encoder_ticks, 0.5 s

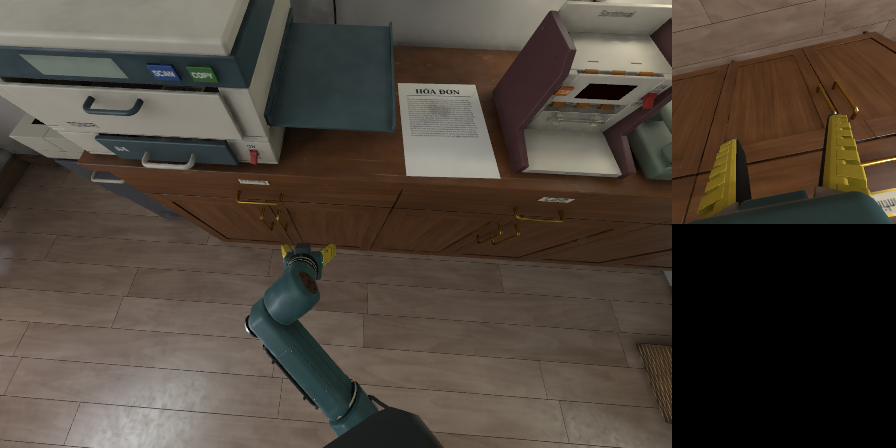R joints -15 -33 60 80 -22 -82 40, 421 -35 606, 50 -25 -83, 46 89 0, 92. Torso joints 19. Base. Camera 249 -26 1191, 32 -17 -93, -47 -88 0
1879,1677,2736,2953,1798,1119,2506,92,19,0,0,2048

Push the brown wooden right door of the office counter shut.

done
